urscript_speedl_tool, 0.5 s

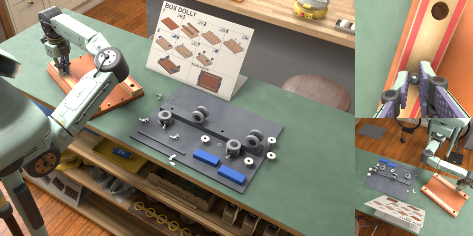R -451 946 1249, 0 100 0, 54 0 84, 12. Base. Camera 1894, 2 69 72, 100 -2 0

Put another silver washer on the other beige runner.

speedl(in_tool([0.000, 0.000, 0.004, 0.00, 0.00, 0.00]), a=5)
rq_move(205)
set_base([0.000, 0.000, 0.000])
